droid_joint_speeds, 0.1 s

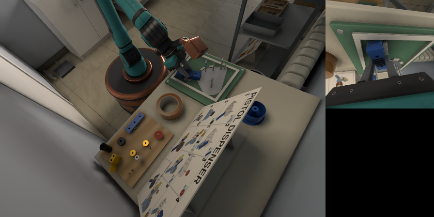R joints 13 -7 117 25 43 -45, 670 -70 45, 52 18 -84, -32 95 0, 31. Camera 971 -441 605, -43 25 -87, 75 63 -19

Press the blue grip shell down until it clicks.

[-0.01, 0.02, 0.03, 0.01, -0.04, -0.01, 0.99]
